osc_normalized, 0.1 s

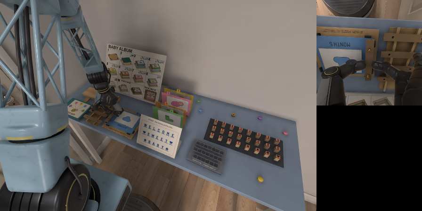R 523 202 839, 1 0 -100, 10 99 0, 13, tips 0 -20 158, 30 119 161, 0 16 160, -30 120 162. Base. Camera 51 -281 1540, 63 26 -73, 34 -94 -4

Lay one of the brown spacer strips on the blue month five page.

[0.000, 0.000, -0.038, 0.000, 0.000, 0.000, 0.86, 0.000, 0.000, 0.000, 0.000, 0.006, 0.000, 0.000, 0.000, 0.000, 0.000, 0.000, 0.000, 0.000, 0.000, 0.000]
